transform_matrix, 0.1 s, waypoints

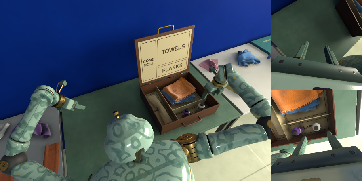R 358 -546 191, 13 0 -99, -1 -100 0, 64. L 544 175 258, 21 -46 -86, -78 -61 14, 51. Base. Camera -30 48 924, 62 -22 -75, -38 -92 -5
right matrix: 0.991 -0.010 0.132 0.358 -0.011 -1.000 0.002 -0.546 0.132 -0.003 -0.991 0.191; gripper: 0.064
left matrix: 0.594 -0.777 0.207 0.544 -0.643 -0.613 -0.459 0.175 0.483 0.140 -0.864 0.258; gripper: 0.051
base: 0.000 0.000 0.000

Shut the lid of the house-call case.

right matrix: 0.989 -0.010 0.150 0.352 -0.011 -1.000 0.005 -0.548 0.150 -0.007 -0.989 0.199
left matrix: 0.512 -0.828 0.229 0.564 -0.615 -0.539 -0.576 0.134 0.600 0.154 -0.785 0.274; gripper: 0.047
